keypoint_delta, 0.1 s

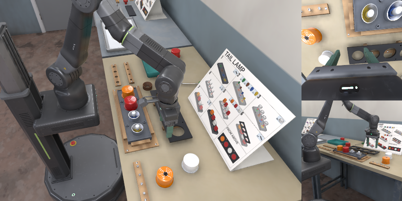R 59 660 552, 0 100 1, -24 -1 97, 76. Base. Camera 760, 0 69 73, 100 0 0

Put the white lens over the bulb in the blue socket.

R534500457502499498502500498 B500500500
